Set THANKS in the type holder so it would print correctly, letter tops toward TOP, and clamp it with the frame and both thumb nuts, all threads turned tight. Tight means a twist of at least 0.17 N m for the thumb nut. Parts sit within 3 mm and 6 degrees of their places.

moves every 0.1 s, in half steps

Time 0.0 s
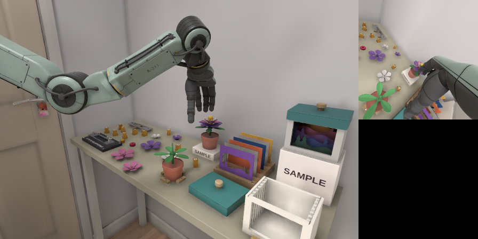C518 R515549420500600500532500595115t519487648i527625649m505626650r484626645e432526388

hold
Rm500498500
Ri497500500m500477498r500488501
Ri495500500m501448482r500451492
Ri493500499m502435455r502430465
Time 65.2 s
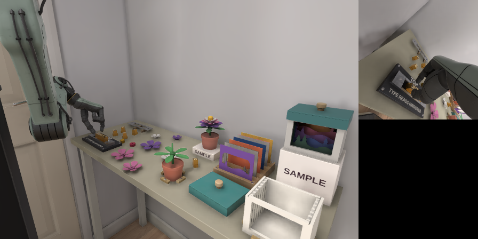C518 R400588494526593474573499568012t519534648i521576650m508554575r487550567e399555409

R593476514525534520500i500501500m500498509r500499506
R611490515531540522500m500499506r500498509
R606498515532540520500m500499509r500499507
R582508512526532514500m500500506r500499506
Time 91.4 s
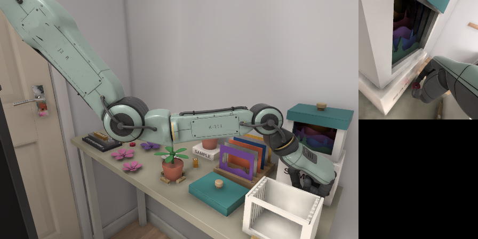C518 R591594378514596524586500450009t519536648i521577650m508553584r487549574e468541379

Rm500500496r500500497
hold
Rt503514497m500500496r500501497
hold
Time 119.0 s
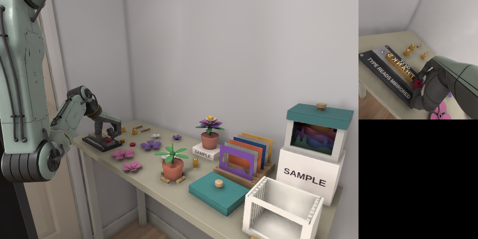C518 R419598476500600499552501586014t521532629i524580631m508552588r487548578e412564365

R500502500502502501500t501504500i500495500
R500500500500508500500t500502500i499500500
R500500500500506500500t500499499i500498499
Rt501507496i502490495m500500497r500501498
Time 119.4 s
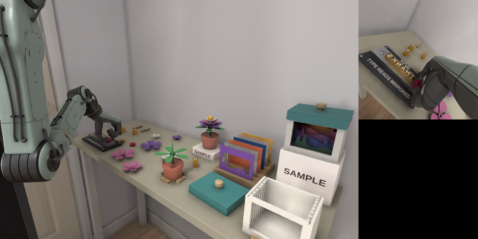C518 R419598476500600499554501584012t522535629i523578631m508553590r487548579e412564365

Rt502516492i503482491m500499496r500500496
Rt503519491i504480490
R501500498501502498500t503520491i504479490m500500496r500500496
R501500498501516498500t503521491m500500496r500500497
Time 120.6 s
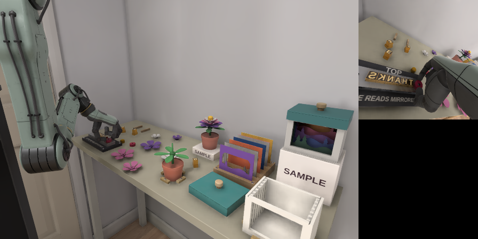C518 R419598476500600500592500540009t516536628i525576631m508553577r487550568e411565379

R500502496498518499500t511521489m500501499r500502499
R500502496499518502500
R500502496499518502500
R500502496500514500500
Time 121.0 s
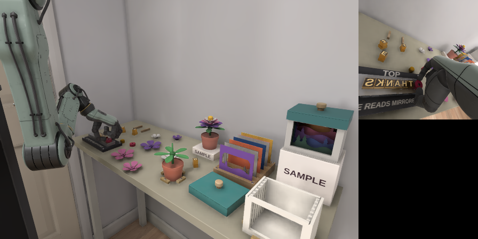C518 R419598476500600500596500529009t516536628i525576631m508554576r487552567e410565383

R500500500500500500500
hold
Rt513521489
hold
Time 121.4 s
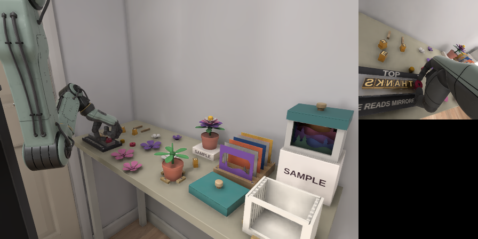C518 R419598476500600500595500530009t516536628i525576631m508554576r487552567e411565383

hold
R500500500t510519491i502481490
R500498500t505509497i501491496
R501498498t499500500i501500500
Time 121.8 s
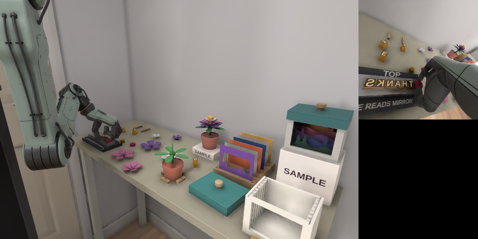C518 R418598476499600500595501530010t518536629i523576631m508554576r487552567e410565383

R502496497t499499500
R501496498i500501499
R500496500500496500500t500498500i500502500
R500492500500470500500t501497500i500503500m500500501r500500501
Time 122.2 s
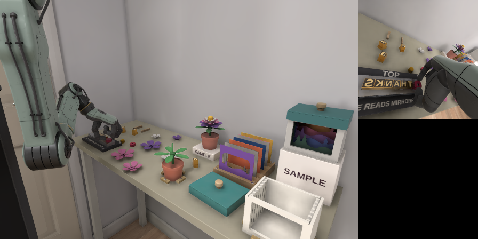C518 R419597476499600500595500531011t517535628i525577631m508554576r487552567e411565382

R501488498500444500500t503494501i499506500m500499506r500498505
R502484497500434500500t503493501i498507499m500498509r500499506
R502482497503438499500t503495500m500498509r500499506
R508472498503464499500m500500507r500499506
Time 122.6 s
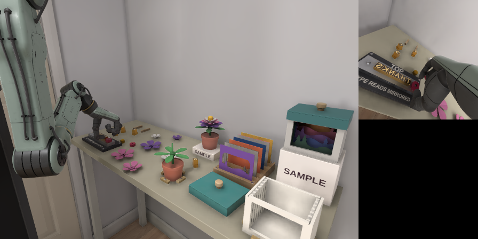C518 R419594475500600500572500569021t521528629i523584630m508552584r487551573e412564371

R523464501500492500500m500501505r500498505
R556472502500514500500t501500500r500498505
R585490499500526500500
R595506499500530500500m500500501
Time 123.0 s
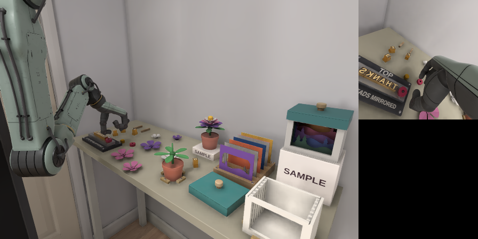C518 R430588476500600500576500565022t522527629i523585630m508553589r487548579e411565373

R590516500501528498500
R558530501501518498500
R526538500499508497500
R508528498499504497500
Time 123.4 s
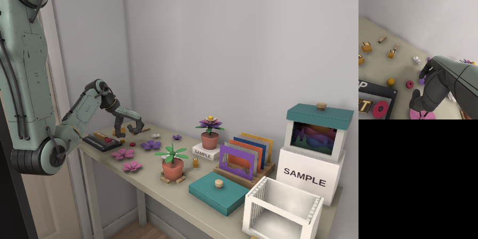C518 R444594476500600500584500554022t522527629i523585630m508553590r487548580e410565375

hold
hold
hold
hold
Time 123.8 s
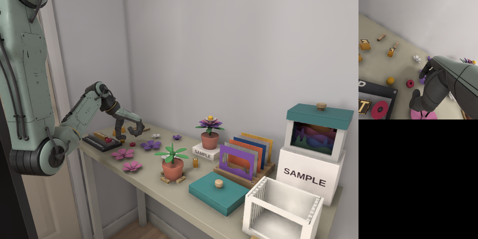C518 R444595476500600500585500553022t522527629i523585630m508553590r487548580e410565374

R501518513
R503538521
R504544517
R502540508502500501500t500502500i500499500
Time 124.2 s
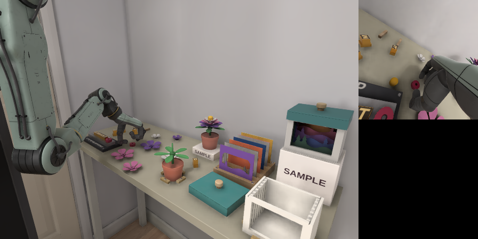C518 R445603479500600500585500553022t522527629i523585630m508553590r487548580e410565376

R501526503t500505500i500495500
R500512500
Rt500504500i500495501
Ri500495501
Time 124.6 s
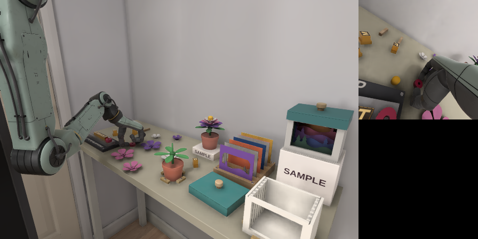C518 R445606479500600500585500553015t522532629i523579631m508553590r487548580e410565375

Ri501495500
Rt500502500i501494500
R501496498t500499499i500499499
R500474500t500502498i500497498m500500498r500500499
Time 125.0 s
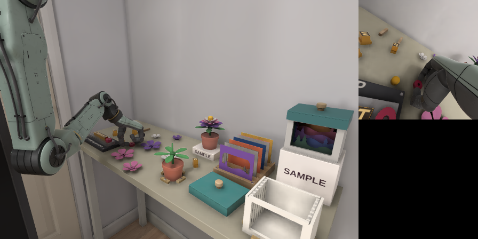C518 R445605479500600500585500553013t522532629i524576631m508553590r487548580e410565375

R494448501500498500500t501506498i501495497m500499496r500500496
R476426511500492500500t501508498i501493497
R454420521500484500500t501506498m500500496r500500496
R426444531497474501500t500508497i501492497m500500496r500500497
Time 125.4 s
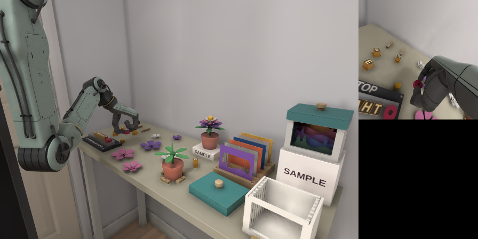C518 R437589482500600501580499561010t523535628i524575630m508552585r487548575e411565379

R406472540497466501500i501491497m500500496r500500497
R397490544500464500500m500500496r500500497
R395498543501464503500i502491496m500500496r500501497
R394500544501462503500
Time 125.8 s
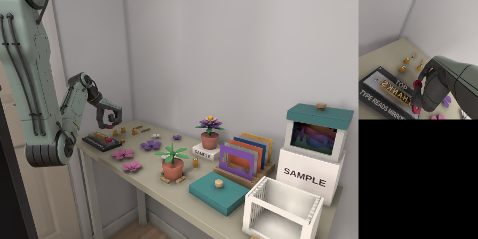C518 R415587491500600500560500580009t522535628i524575631m508552580r487549571e410565386

R396502545499462502500m500500497r500501497
R400508543499464502500
R407516538501468503500m500501498r500501498
R434530527501476503500
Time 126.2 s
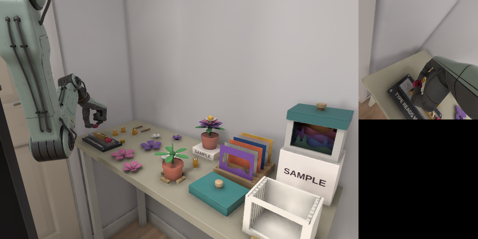C518 R394590500501600499538500592010t523535628i524575631m508553577r487550569e408564393

R465536514502486501500m500502498r500502499
R487526506
hold
R500502500501500503500
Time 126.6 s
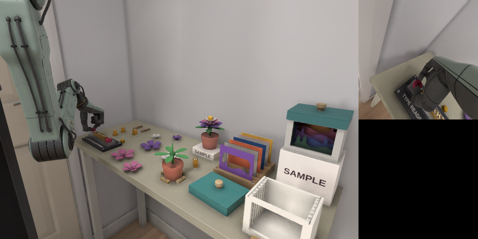C518 R391594501500600500534500594011t523535628i524575631m508554575r487552568e407564393

hold
hold
hold
R501502498
R501504498
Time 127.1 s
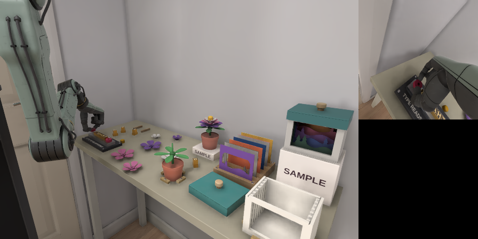C518 R391594501500600500534500594011t523535628i524575631m508554575r487552568e408564393

R501508498
R500510500
R500508500
R500506500
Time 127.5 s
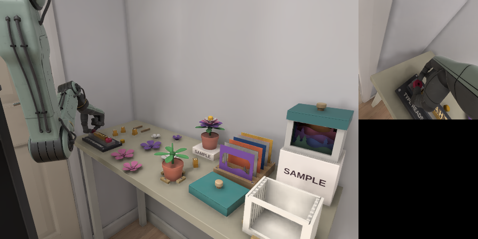C518 R391596501500600500534500594011t523535628i524575631m508554575r487552568e408564392

R500504500
R500504500
hold
hold
hold
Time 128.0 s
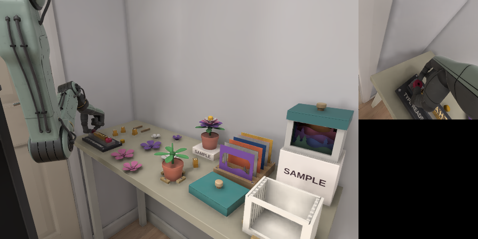C518 R391596501500600500534500594011t523535628i524575631m508554575r487552568e408564392

R502504501
hold
R502504501
hold
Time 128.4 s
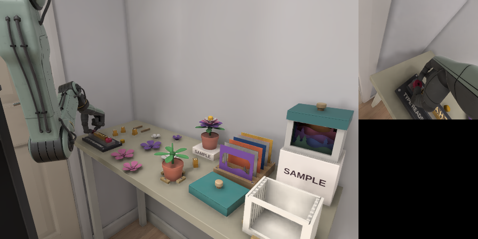C518 R391597501499600500534500594010t522536628i524576631m508554575r487552568e408564392

Rt501506498i501490495
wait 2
Rt501503499i501495498
R500504500t499500500i501500500
Rt500499500i500501500
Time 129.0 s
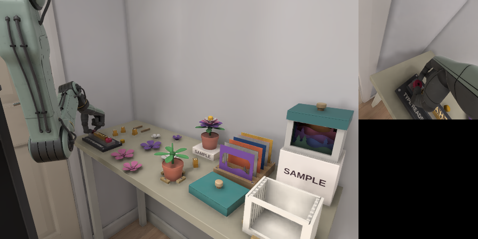C518 R391597501499600500534500594011t522536628i524577632m508554575r487552568e408564392

R501506498
R506508494t500498500i500501499
R507510493i500501500
R506506502t500494501i500505500m500500501r500500501
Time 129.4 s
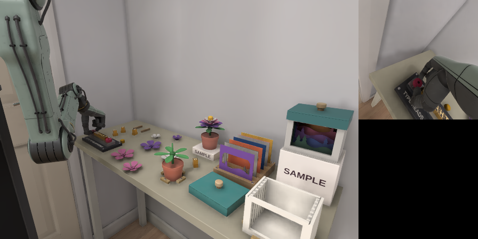C518 R392598501500600500534500594014t522534628i524579631m508554575r487552568e408564391

R500502514i499507499m500499506r500498505
R493500526i499506499m500497509r500497508
R487498536t500499500i499502499m500498509r500497508
R485498547m500500507r500499506
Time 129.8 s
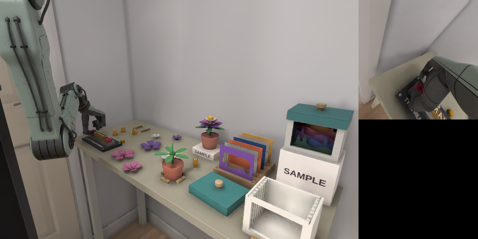C518 R390598506499600500534501594024t524525630i522585630m508552585r487548576e407564395

R484500544t499504498i500499500m500501505r500500504
R477500483t497505498
R473498419m500500502
R497498418t500501500r500500501
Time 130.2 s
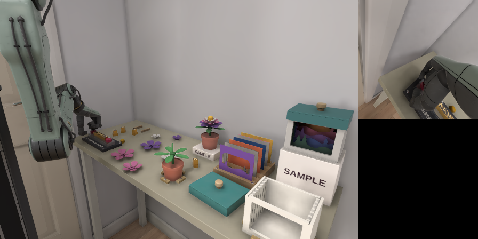C518 R385598499500600500534500594019t522530628i523584630m508553589r487549579e407564393

R526498455t500499500
R540502485
R544504494i499491497
R529504511i499488497
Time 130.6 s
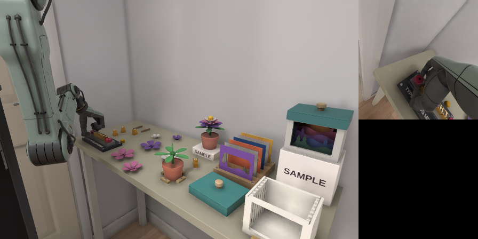C518 R392598498499600500534500594022t522529628i523587631m508553589r487549580e409565388

R509500534i500489497
R493498548
R486502548i500501500
R486500545i499504501
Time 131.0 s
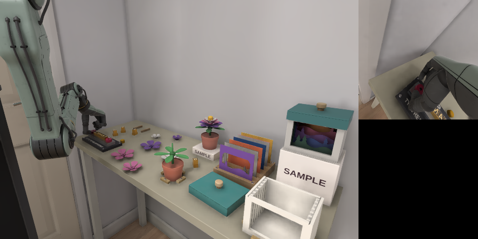C518 R390598506499600499534501594023t524524630i523581629m508553589r487549580e407564396

R486498541t499506499
R478500482t497505498
R473500419t498504499
R496500420t499500500
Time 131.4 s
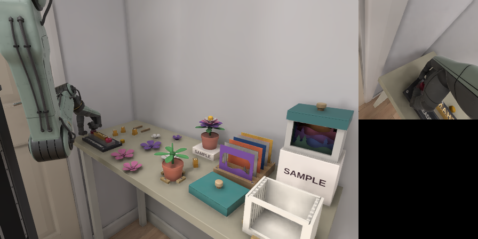C518 R385598499500600500534500594018t522531628i523584630m508553589r487549580e407564393

R526498455t500499500
R541502483498502499500
R546504494i499492498
R529502511i499489497
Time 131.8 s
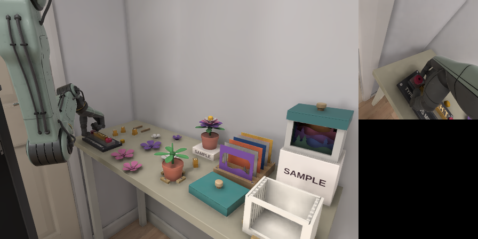C518 R392598498500600500534500594021t522529628i522587631m508553589r487549580e409565388

R509500534i500490498
R492500547i500495499
R486502545i500501500
R486500545t501502500i500503501
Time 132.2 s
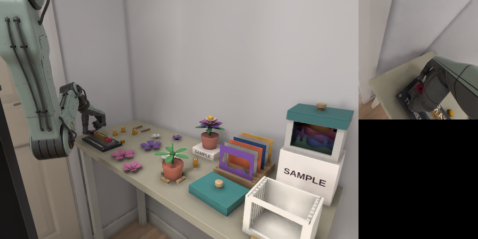C518 R390598506500600500534500594023t525525630i523581630m508553589r487549580e407564395

R487500544t499505498
R480502483t497505498
R473500419t498503499
R496498417t499500500
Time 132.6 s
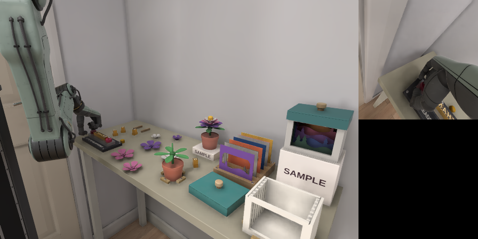C518 R385598499500600500535500594018t522530628i523583630m508553589r487549580e407564393

R524498454t500499500
R541502483
R548504495i498494498
R533504511i498490497
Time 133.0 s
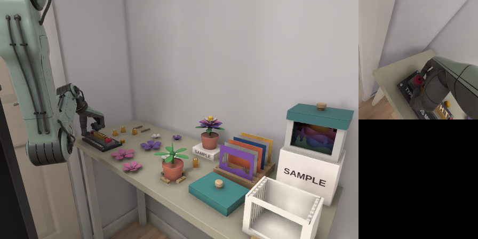C518 R392598498500600500534500594021t522529628i523587631m508553589r487549580e409565388

R510500532i499491497
R493500545i499496499
R486502545i500501500
R485500547t501502500i500502501
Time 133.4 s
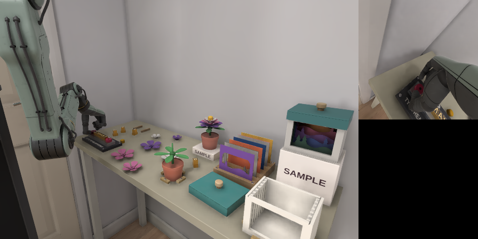C518 R390598506500600500534500594023t524525631i523582630m508553589r487549580e407564395

R489500552
R496502536t497505498i500501501
R500500512
Rt499501500
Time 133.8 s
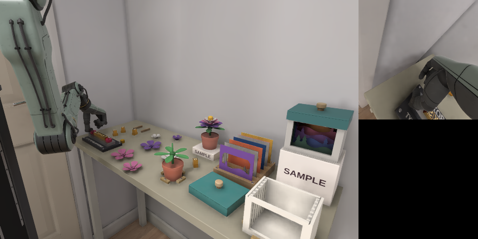C518 R389598512500600500535500594019t523530628i523583631m508553589r487549580e405563402

hold
Rt499499500
hold
Rt499499500
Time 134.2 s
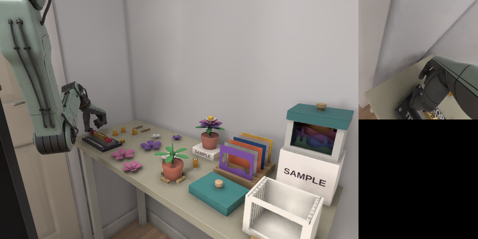C518 R389598512500600500535500594019t522530628i523583631m508553589r487549580e405563402

R500502500
hold
hold
R485500448
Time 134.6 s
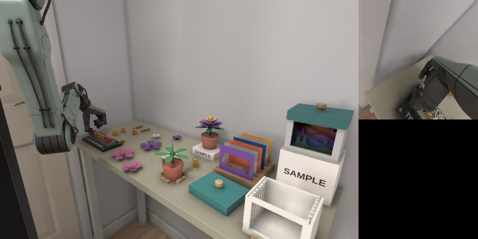C518 R388598511500600500535500594019t522530628i523583631m508553589r487549580e405563402

R472500402t500499501
R496500417
R525500457
R541502483
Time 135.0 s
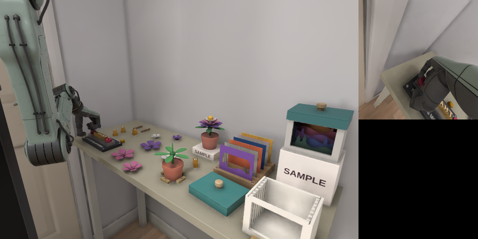C518 R387598498500600501533499594024t522529629i524592633m508553589r487549580e408565389

R545504493t500500499
R529504511i499490497
R508502536i500491497
R491500549i500496498
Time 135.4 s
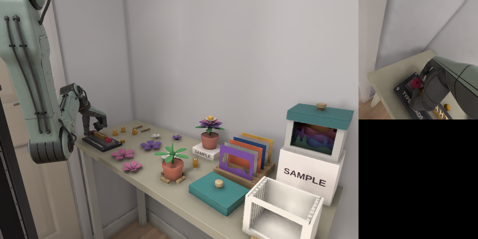C518 R392598502499600500535500594019t522528628i523581629m508553589r487549580e408564391

R485500547i500501500
R486498545t501503500
R488500542t500506498
R480502483t497506498i500501501
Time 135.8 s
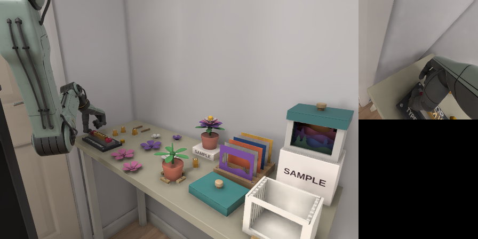C518 R388598510500600500535500594020t523529629i523583630m508553589r487549580e405563400

R473500419
R495498419t499500500
R526498455
R541502483t500498500
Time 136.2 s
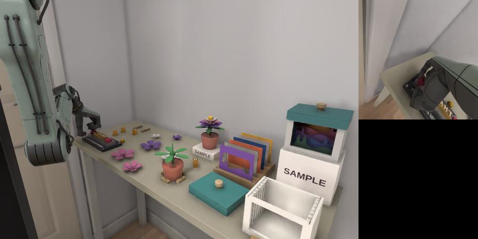C518 R388598497500600501534499594024t522530629i524593633m508553589r487549580e408565389

R544504494t500499500i499491497
R528504513i499488496
R508500536i500491497
R493498548
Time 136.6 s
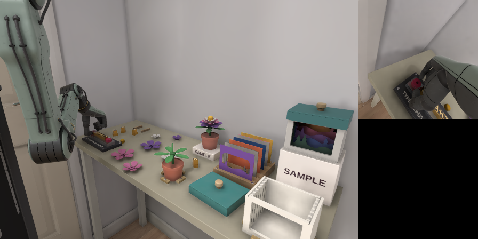C518 R392598502499600500535500594019t522529629i523581629m508553589r487549580e408564391

R487502546i499501501
R485500547i499503501
R484500544t500506498
R480504487t498507497
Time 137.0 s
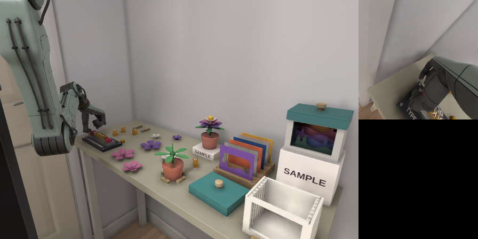C518 R388598510500600500535500594020t523528629i523583630m508553589r487549580e405563400

R474504422t498505498
R496498420t500501500
R526496455t500499500
R541502483t500498501
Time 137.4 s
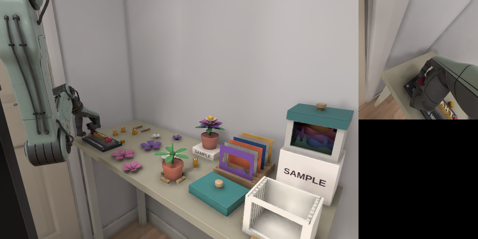C518 R386598498499600501532499595021t522530628i525589632m508553589r487549580e408565389

R549504493i498494498
R546502510i497493498
R523500531i499491498
R495498546i500496499
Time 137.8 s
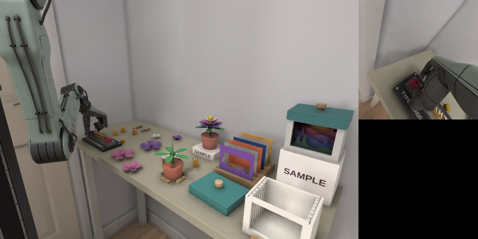C518 R393598502499600500534500594019t522529629i523582630m508553589r487549580e408564391

R482502548i500501500
R482500548
R482496548t504506498
R475500498t505509495
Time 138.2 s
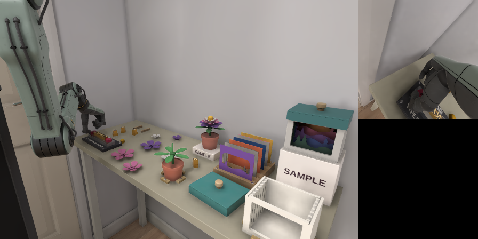C518 R388598509500600501535499594022t523527630i523583630m508553589r487549580e406563399

R475504435t501508495
R497502422t500502499
R525496452t499499501
R539500480
